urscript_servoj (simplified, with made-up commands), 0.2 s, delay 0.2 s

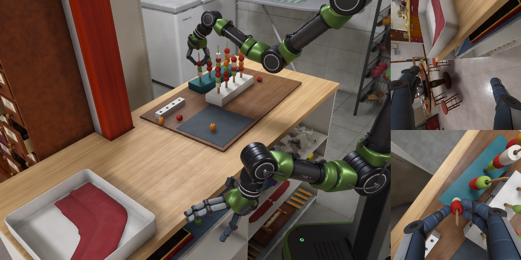R joints 38 37 79 17 -79 137, 605 -621 156, -1 -22 -98, -100 -4 2, 17, tips 0 -17 144, 12 17 145, -12 17 146. L joints 15 5 113 0 -104 0, 592 354 102, 78 20 -60, -58 -15 -80, 126, tips 0 75 145, 12 -74 147, -12 -74 147. Torso joints 636. Base. Camera 581 1011 861, 3 -83 -56, -100 0 -6
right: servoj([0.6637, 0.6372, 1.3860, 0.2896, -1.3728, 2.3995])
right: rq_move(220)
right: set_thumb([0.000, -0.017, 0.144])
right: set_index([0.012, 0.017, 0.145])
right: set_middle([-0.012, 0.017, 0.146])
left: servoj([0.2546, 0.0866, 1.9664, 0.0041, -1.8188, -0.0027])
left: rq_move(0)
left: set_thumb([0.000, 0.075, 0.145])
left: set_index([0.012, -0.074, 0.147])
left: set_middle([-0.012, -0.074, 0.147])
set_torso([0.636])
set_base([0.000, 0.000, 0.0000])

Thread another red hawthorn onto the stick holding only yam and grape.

right: servoj([0.6566, 0.6246, 1.4229, 0.2858, -1.4016, 2.4164])
right: rq_move(202)
right: set_thumb([0.000, -0.022, 0.145])
right: set_index([0.012, 0.022, 0.145])
right: set_middle([-0.012, 0.022, 0.146])
left: servoj([0.2556, 0.0851, 1.9701, 0.0047, -1.8204, -0.0035])
set_base([0.000, 0.000, -0.0001])
